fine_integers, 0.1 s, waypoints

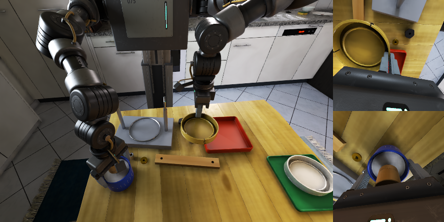R 623 -94 829, 0 0 -100, 87 -49 0, 99. L 428 206 918, 0 0 -100, -100 7 0, 4. Base. Camera 871 104 1324, -75 -4 -66, -3 100 -3
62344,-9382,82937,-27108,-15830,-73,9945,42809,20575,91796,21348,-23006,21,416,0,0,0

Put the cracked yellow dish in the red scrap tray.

62342,-9389,82933,-27009,-15971,49,8786,39649,27711,89034,21409,-23026,56,10,4,1,0
